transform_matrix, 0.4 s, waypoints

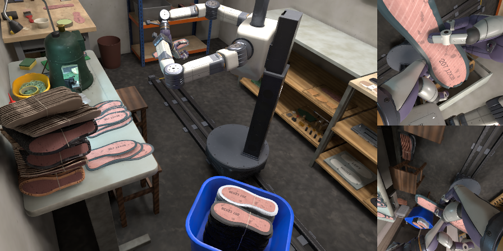R 553 121 894, -55 81 -22, 7 -22 -97, 0, tips 15 38 124, 20 52 126, 4 51 124, -13 48 122, -28 49 109. L 443 55 918, -39 -92 4, -9 8 99, 46, tips 15 -16 124, 21 -77 126, 4 -77 125, -13 -77 122, -28 -80 109. Base. Camera -275 1541 1706, 31 -69 -65, -89 -45 6
right matrix: 0.835 0.066 -0.546 0.553 0.546 -0.220 0.809 0.121 -0.066 -0.973 -0.220 0.894; gripper: 0.000; thumb: 0.015 0.038 0.124; index: 0.020 0.052 0.126; middle: 0.004 0.051 0.124; ring: -0.013 0.048 0.122; little: -0.028 0.049 0.109
left matrix: 0.915 -0.091 -0.394 0.443 -0.387 0.084 -0.918 0.055 0.116 0.992 0.041 0.918; gripper: 0.046; thumb: 0.015 -0.016 0.124; index: 0.021 -0.077 0.126; middle: 0.004 -0.077 0.125; ring: -0.013 -0.077 0.122; little: -0.028 -0.080 0.109
base: 0.000 0.000 0.000

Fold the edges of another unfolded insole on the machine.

right matrix: 0.835 0.066 -0.546 0.553 0.546 -0.220 0.809 0.121 -0.067 -0.973 -0.220 0.894; thumb: 0.016 0.052 0.119; index: 0.020 0.042 0.122; middle: 0.004 0.050 0.123; ring: -0.012 0.045 0.121; little: -0.028 0.050 0.109
left matrix: 0.915 -0.091 -0.394 0.440 -0.387 0.083 -0.918 0.060 0.116 0.992 0.041 0.918; index: 0.021 -0.078 0.126; middle: 0.004 -0.078 0.125; ring: -0.013 -0.078 0.122
